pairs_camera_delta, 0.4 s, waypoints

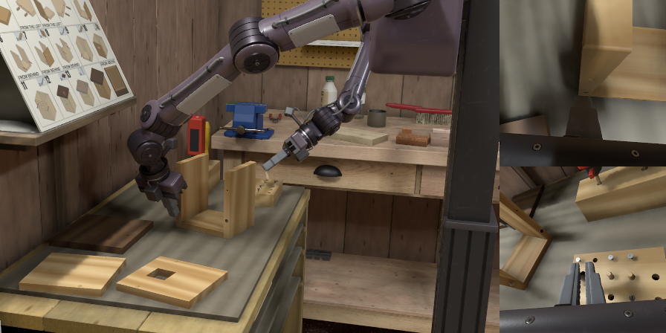R 49 0 1878, -79 60 -7, 0 12 99, 6. L -185 108 1650, 23 73 64, 86 15 -49, 0. Base. Camera 595, 2 -97 -26

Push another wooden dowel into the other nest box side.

R: position x=-17 y=+0 z=-14 rotation rx=-15.4 ry=+16.9 rz=-7.5 grip=-6 | L: position x=+0 y=+0 z=+0 | base forward=+0 left=+0 turn_left=+0.0
